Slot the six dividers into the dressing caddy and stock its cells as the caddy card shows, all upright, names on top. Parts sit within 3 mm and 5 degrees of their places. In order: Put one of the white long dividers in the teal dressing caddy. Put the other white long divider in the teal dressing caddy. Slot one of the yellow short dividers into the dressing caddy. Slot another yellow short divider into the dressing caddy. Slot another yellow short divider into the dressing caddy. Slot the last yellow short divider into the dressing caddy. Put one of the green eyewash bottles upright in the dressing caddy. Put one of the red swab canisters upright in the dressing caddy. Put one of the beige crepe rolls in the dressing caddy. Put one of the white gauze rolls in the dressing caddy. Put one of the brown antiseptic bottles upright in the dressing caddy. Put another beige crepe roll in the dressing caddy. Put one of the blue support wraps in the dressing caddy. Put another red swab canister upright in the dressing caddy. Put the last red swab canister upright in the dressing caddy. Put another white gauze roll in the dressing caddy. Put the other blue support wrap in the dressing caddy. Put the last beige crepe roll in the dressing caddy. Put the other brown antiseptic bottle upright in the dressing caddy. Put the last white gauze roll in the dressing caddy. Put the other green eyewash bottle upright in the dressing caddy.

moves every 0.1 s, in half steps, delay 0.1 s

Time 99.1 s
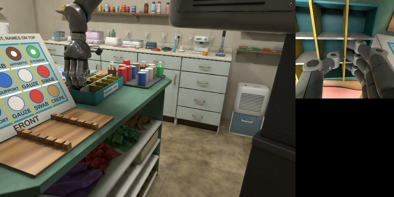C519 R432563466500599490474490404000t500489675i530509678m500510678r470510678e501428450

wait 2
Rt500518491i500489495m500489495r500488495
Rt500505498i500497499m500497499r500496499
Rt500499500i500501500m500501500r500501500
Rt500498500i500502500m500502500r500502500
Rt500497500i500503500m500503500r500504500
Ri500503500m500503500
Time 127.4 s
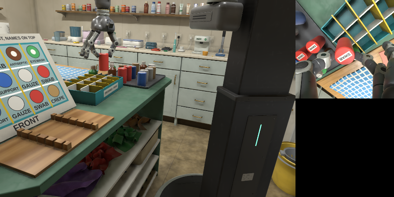C519 R448537516500600500414500449041t500466675i530595676m500531677r470598675e525406513

R500548500
R500558500
R502560499
R500556500
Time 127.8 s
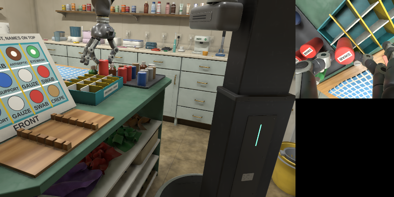C519 R448547515500600499414500449041t500466675i530595676m500531677r470598675e521412514

R500542500
R502530499
R503514501
hold
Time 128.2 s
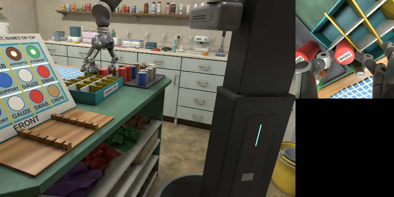C519 R448557515500600499414500449041t500466675i530595676m500531677r470598675e518418514

hold
R500500500
Rt500518495m500472490
Rt500506499m500490498
Rt500499500m500501500
Rt500498500m500502500
Rt500497500m500503500
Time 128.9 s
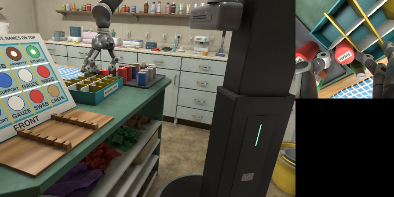C519 R448557516500600500414500449045t500465675i530595676m500533678r470598675e518419515

Rt500496500m500503500
Rm500503500
hold
Ri500509496m500502500r500508496
Ri500517491m500502500r500515491
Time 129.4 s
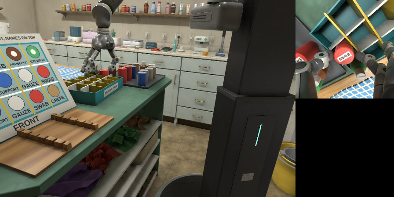C519 R448557515500600500414500449052t500461675i530595676m500536678r470598675e518419515

R500496500t500499500i500519489r500516490
R500480500500502500500i500516490r500513491
R502460503i500513490r500512491
R511448519500506500500i500511491r500510491
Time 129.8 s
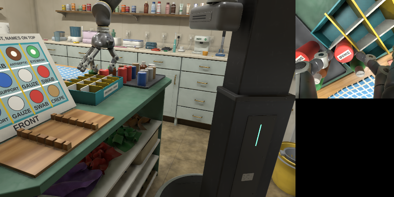C519 R448556515500600500414500450054t500460675i530613666m500538678r470614666e519417514

R520448540500512500500r500508493
R531458566500514500500t500499501
R541474584500516500500i500502498
R544486591499518498500
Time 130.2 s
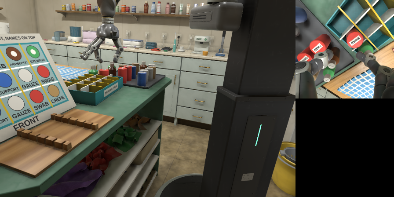C519 R453544527499600500409499458055t500460676i530624658m500538678r470624657e525410517

R543492594499518498500
R544496596502516499500
R546500595502516499500
R545500593500518500500
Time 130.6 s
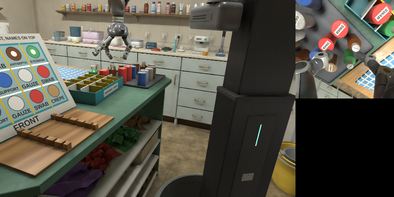C519 R463543548500600500405500470055t500459676i530624657m500538678r470625657e534409524

R545500593500518500500
R546500595500516500500
R546500595500516500500
R545500593500518500500
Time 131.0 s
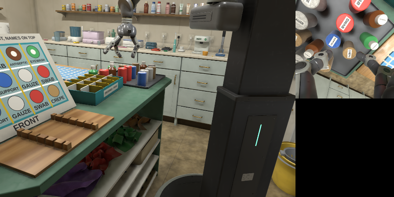C519 R473543569500600500401500483055t500459676i530624657m500538678r470625657e541411532

R544502589500516500500
R539504578502514499500
R532506568502512499500
R525510551500510500500e515526521
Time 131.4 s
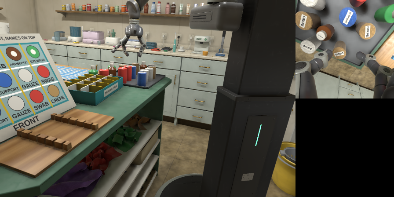C519 R483543587500600500400500495055t500459676i530624657m500538678r470625657e546417538

R517512535501508502500e511520516
R510510518e504512509
hold
hold
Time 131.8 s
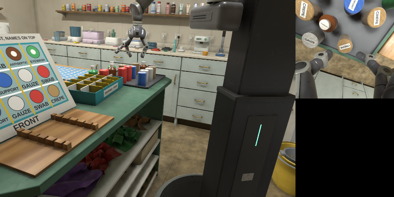C519 R486546594500600500400500500055t500459676i530624657m500538678r470625657e549421542

hold
R500514500
R499530498
R499544498
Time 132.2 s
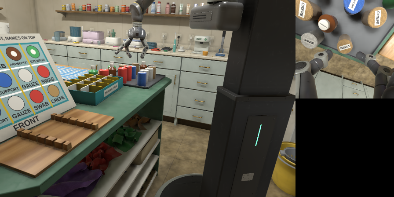C519 R486548594500600500400500499055t500459676i530624657m500538678r470625657e549422542

R500548500
R502540499
R500528500
R500514500
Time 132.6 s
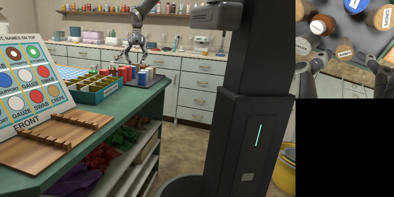C519 R486557594500600500400500499055t500459676i530624657m500538678r470625657e547428543

R500504500
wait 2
Rt500506500m500492501
Rm500491501
Rm500495500
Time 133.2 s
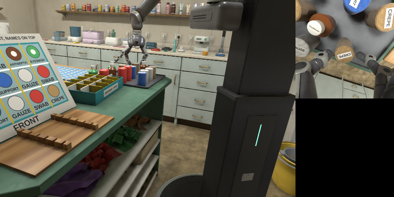C519 R485558594500600500400500499054t500460676i530624657m500537678r470625657e546429544

Rt500502500
Rt500510497i500497503m500485495r500497503
Rt500519494i500493506m500470489r500493506
Rt500527491i500493506m500459483
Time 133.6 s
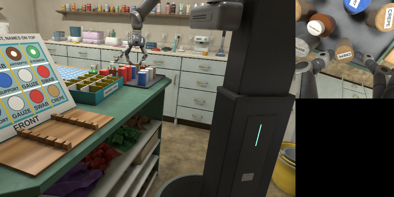C519 R486558594500600500400500499046t500463676i530624657m500533678r470625657e546429544

Ri500492506m500461484r500492506
Ri500492506r500492506
Rt500525492i500492506m500463485r500492506
R500488500i500492505m500464486r500492505
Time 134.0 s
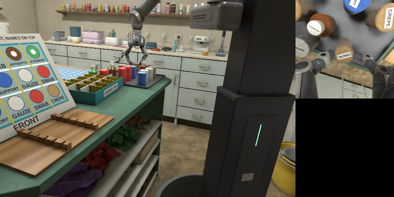C519 R486558594500600500400500499042t500465675i530615664m500530677r470615664e546429544

R500470500t500524492i500492505r500492505
R499450496i500492505m500465486r500492505
R496434491499502498500i500492505r500492505
R491426477499504498500t500523493i500492505r500492504
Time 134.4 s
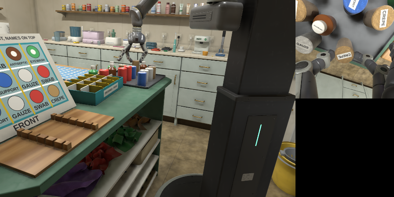C519 R485552593500600500400500499042t500465675i530606671m500531677r470606671e547425542

R483424458500506500500i500494503
R476432437500506500500i500497501
R469450420499506498500r500496502
R463468411499504498500i500498501
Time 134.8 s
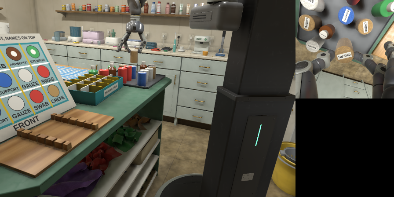C519 R482536584499600501400499503042t500465675i530598675m500531677r470598675e548411536

R462482410499504498500
R464492406499506498500
R463496404500506500500
R463496404498504501500
